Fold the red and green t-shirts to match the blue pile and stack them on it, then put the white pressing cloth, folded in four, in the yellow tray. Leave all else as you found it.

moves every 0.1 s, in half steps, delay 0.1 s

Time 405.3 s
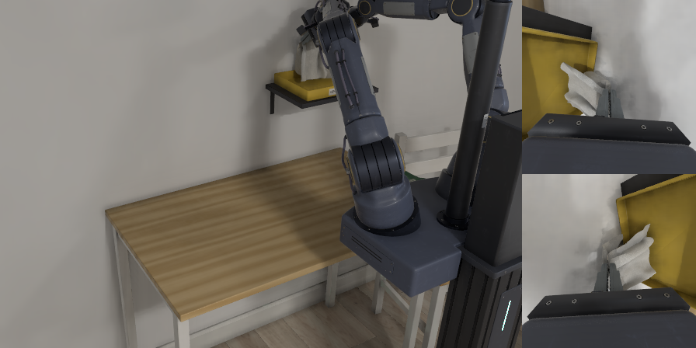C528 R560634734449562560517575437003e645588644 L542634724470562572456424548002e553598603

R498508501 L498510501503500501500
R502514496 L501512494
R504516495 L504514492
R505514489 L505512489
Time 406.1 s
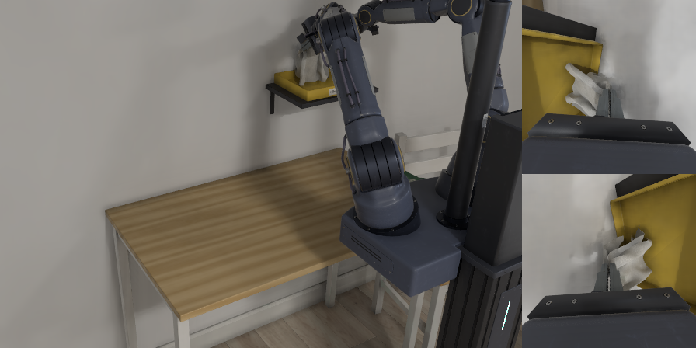C528 R561639733448560561516577438003e646587642 L543639722470561574457422546002e553596601

R517508469498498497500 L516508467496500498500
R517510469495498496500 L517510469495500496500
R516510470493498497500 L516512470492502496500
R516512470492498496500 L517514471492502496500
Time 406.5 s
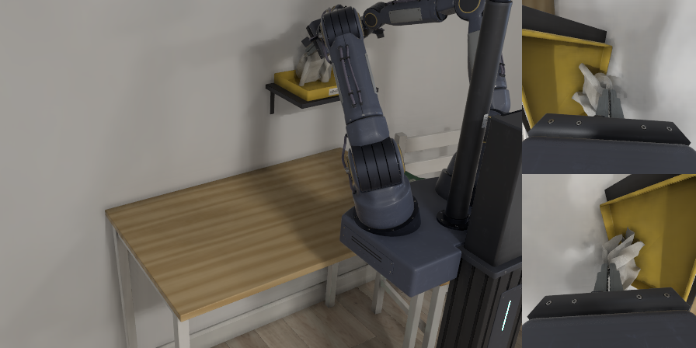C528 R565641727449563559518575436003e649585639 L546641716471563572456424548002e554592596

R515516473491498494500 L513514474492502496500
R513518474491498494500 L513516474489502495500
R512522475490496492500 L512522475488502494500
R511520478490496492500 L511522478488502494500
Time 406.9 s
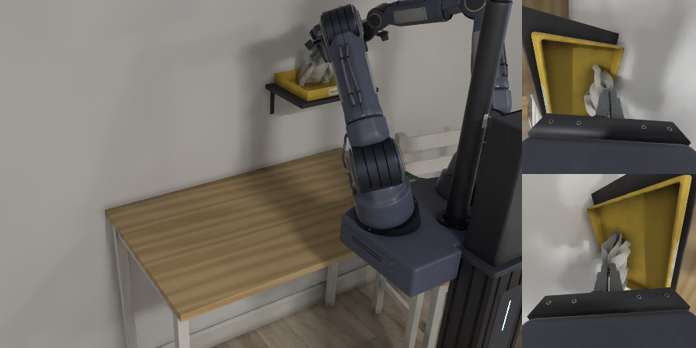C528 R568645721451568554521570431003e652583638 L550645711474569568454429554002e552590594

R508512487 L507514485
R503502493497500499500
L501498497499500498500
R501498497 L501496497
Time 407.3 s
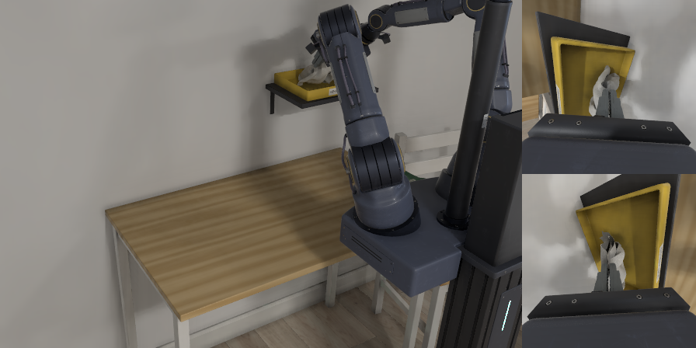C528 R569648718452573550525565428003e653584638 L551648708477573565453434558002e551590594

hold
hold
hold
R504510492495498496500 L505512489495502496500
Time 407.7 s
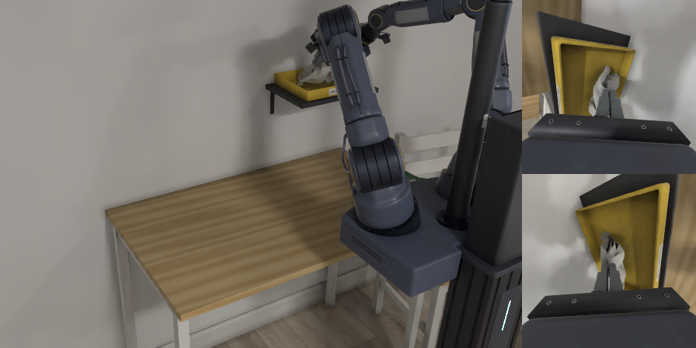C528 R569648718452573549525565428003e653584638 L551648708477573564452434558002e551590594

R507522485488496494500 L507524483491502494500
R507528485487496492500 L507528483487502492500
R506526488488496494500 L506526488485502493500
R505524489488496494500 L503524491487502492500
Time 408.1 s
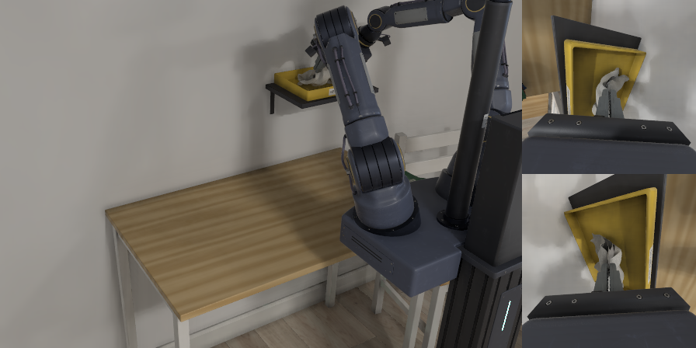C528 R571653716454578543529558424003e653585640 L553653705482579559450441564002e550591594

R504522492487496492500 L503524491487504492500
R503518493488496494500 L503518493488504494500
R503520493488496494500 L503520493488502494500
R504520495488498494500 L503520493488502494500
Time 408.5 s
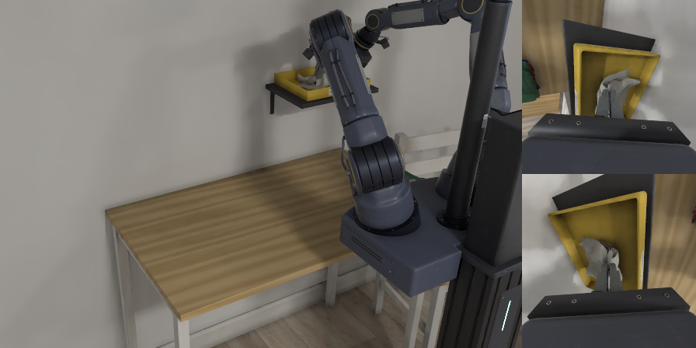C528 R571658715457584534534550420003e652587643 L553658704487585551449450570002e547594597

R501518494488498494500 L501518494488502494500
R501518494490498492500 L499518496491502494500
R502518496491498494500 L501518497491502494500
R501518497492498496500 L502518496492502496500
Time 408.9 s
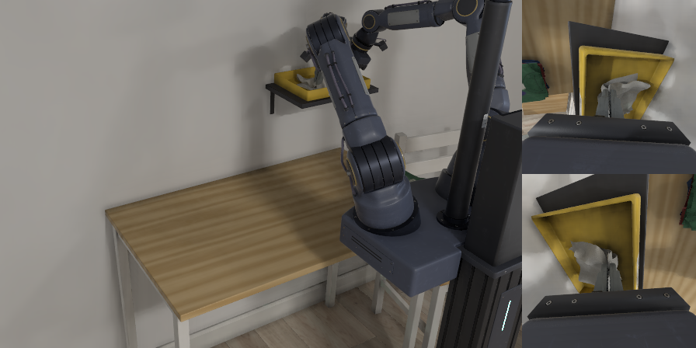C528 R572662714461588526538541417003e650590646 L553662704492589545448458574002e546598600

R502518499492496496500 L501518497492502496500
R501518497492496496500 L499518498492502496500
R499518498494498495500 L499516498494500495500
L501508497496500498500
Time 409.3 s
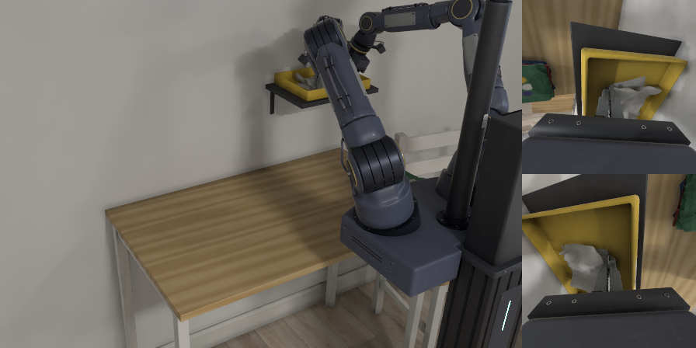C528 R572666714463591520541535416003e648592650 L554667704496592539448465577002e545601603

R501504497499500498500
L501500497
hold
hold
hold
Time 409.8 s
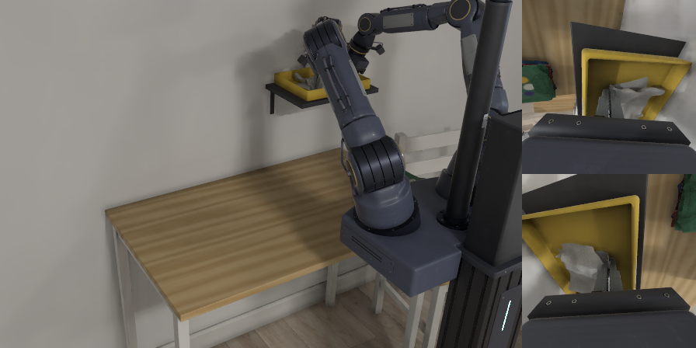C528 R572667715464591519541534415003e647593650 L554667704496592538447466578002e545602604

R500480500504502502500 L500480500507498503500
R497460502511504505500 L497460502512498506500
R495448503515504507500 L497446502513498508500
R493442505516504509500 L495442506513498508500
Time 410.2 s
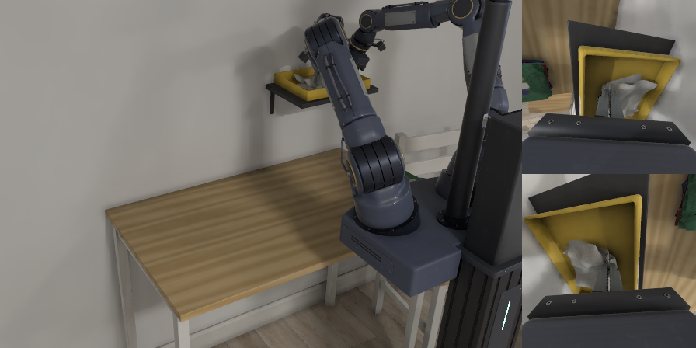C528 R571662715462589524539539416003e648592649 L553662705493590543448460575002e545600602

R492438513514504510500 L492438513516496509500
R486432519517504510500 L489434520517496510500
R484434523518504509500 L485434525517496510500
R482438527518504509500 L482438527518496509500
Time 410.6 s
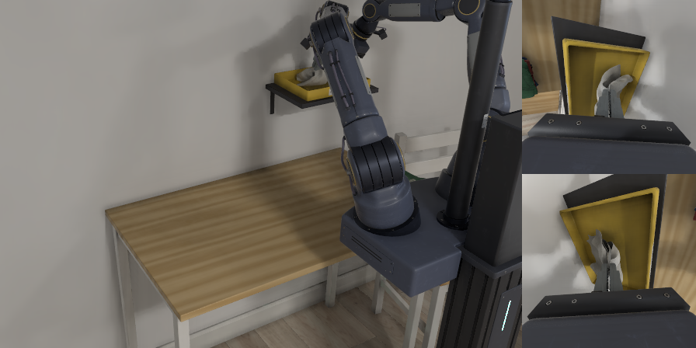C528 R569649719457583535533551420003e650588645 L551649708486584552449449569002e548596600

R482450527513504508500 L483450524516498509500
R483460524510502508500 L484458523512498506500
R487466524509502506500 L485466525509498506500
R487470524511502505500 L487472524508498504500
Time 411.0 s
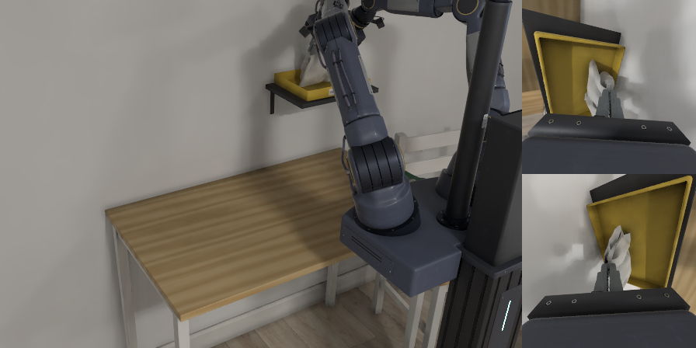C528 R566640724454578543528559424003e649588644 L548640713481578560451440563002e550596600

R486478522509502503500 L486480522508498504500
R485486520508502504500 L485484520508498504500
R491492511 L491492511505500504500
R498496504
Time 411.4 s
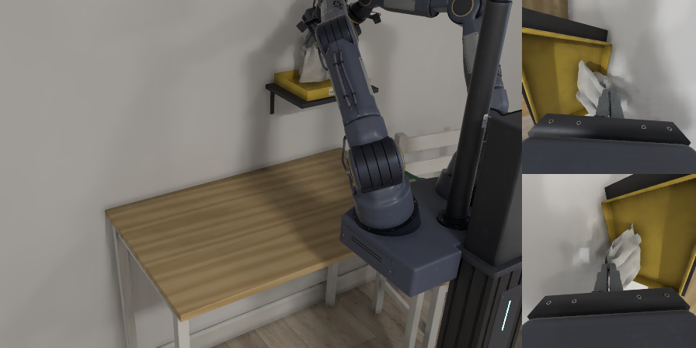C528 R562635730452573548525564428003e646589645 L545635719478574564452435559002e552599603

hold
hold
hold
hold
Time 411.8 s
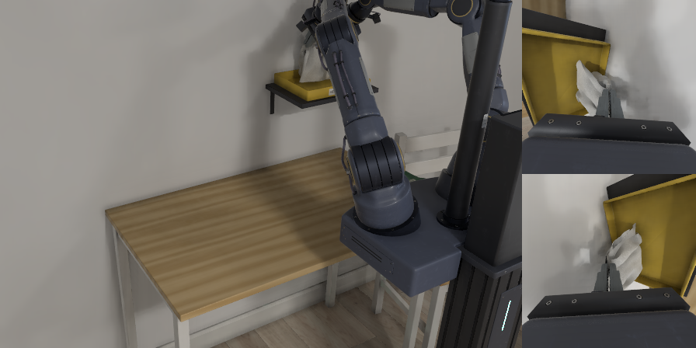C528 R562635730452573549525565428003e646590645 L545635719478573564453434559002e552599604

hold
hold
hold
hold
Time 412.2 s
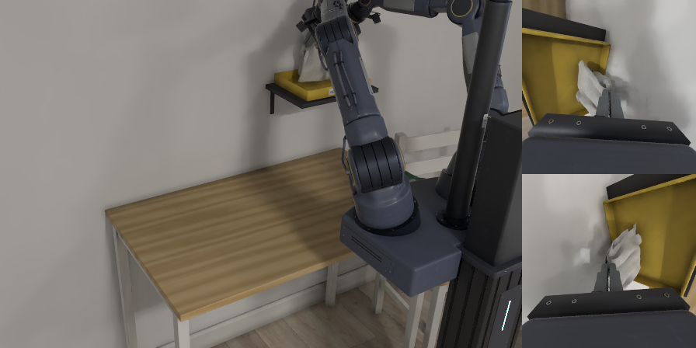C528 R562635730452573549525565428003e646590646 L545635720478573564453434559002e552599604

hold
hold
hold
hold
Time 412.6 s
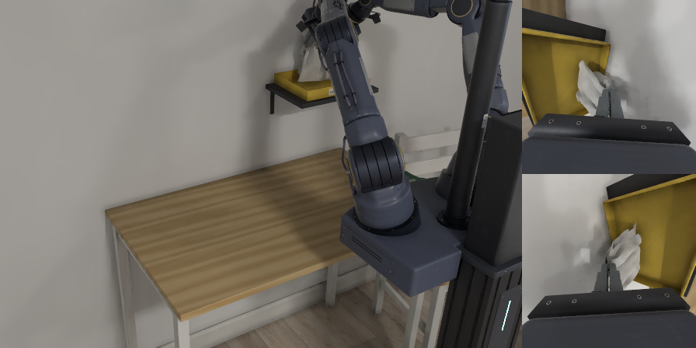C528 R562635730452573549525565428003e646590646 L545635720478573564453434559002e552599604

hold
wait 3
R497502502504500502500 L496502505503498501500
R491506508507502503500 L491506511504498502500
R489508515 L489508515505498504500
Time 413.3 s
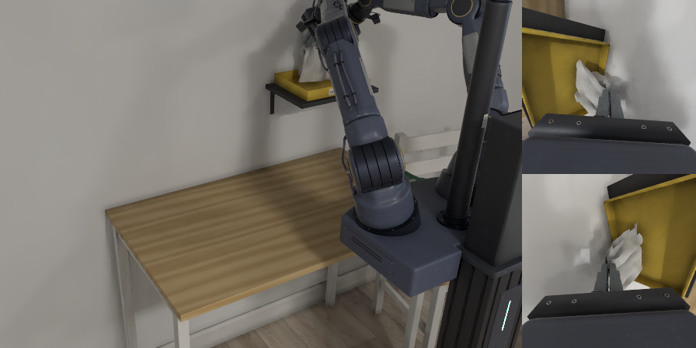C528 R562636731451572550524566429003e646590646 L544636721477573565452434558002e552599604

R489504515504502502500 L489506515507498503500
R488500518505500504500 L489500520
R488498521507500503500 L486498519504500502500
R487498524 L486500522
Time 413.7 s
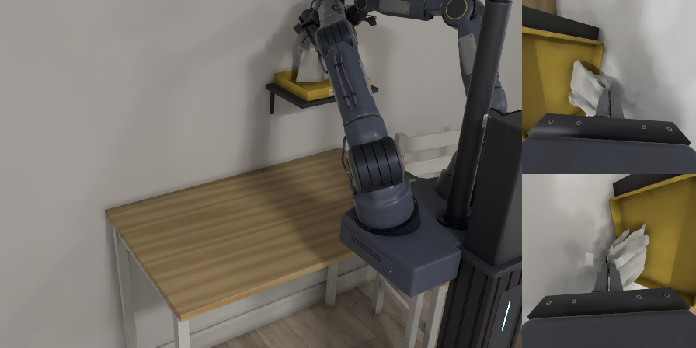C528 R559637735450569552523568431003e643592647 L542637725475570567453431555002e553602607

R486498522503502501500 L485498520504500502500
R490498517504502502500 L489498515
R492498510 L492498510504498502500
R498502504 L498502504
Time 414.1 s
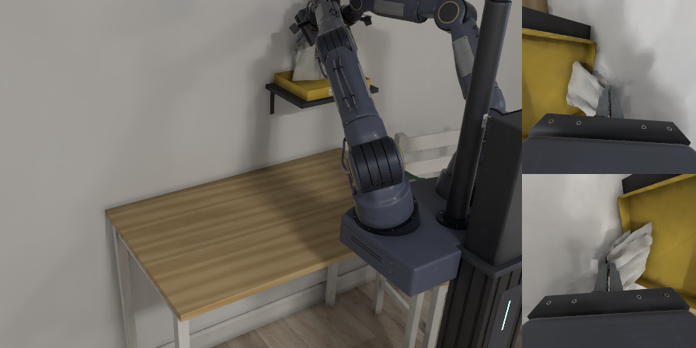C528 R556637740450568554521570432003e640595650 L538637730474569568454429554002e553607611

R501508497 L502508496
R504514492 L502514492
R505514487 L504514488
R509512482 L509512482
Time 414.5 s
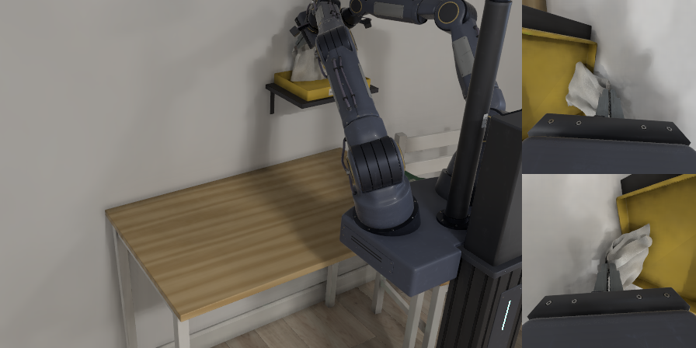C528 R557639740450568554521570432003e640595651 L539639730473568568454429553002e553607611

R513508474 L513508474
R518508466 L519508465e487474475
R521508461 L522510458499500498500e488470469
R522514458497500499500 L521514456496502498500
